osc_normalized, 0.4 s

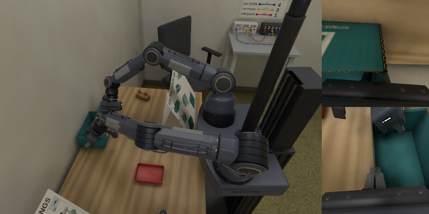R 623 -211 46, 6 57 -82, 100 -9 1, 2. L 722 -79 28, 56 0 -83, 11 99 8, 12. Base. Camera 349 606 904, -1 -74 -67, -100 1 0

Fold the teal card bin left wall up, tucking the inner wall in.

[0.000, 0.000, 0.000, 0.000, 0.000, 0.000, 1.00, 0.006, 0.005, -0.016, 0.021, -0.004, -0.006, 0.50, 0.000, 0.000, 0.000]
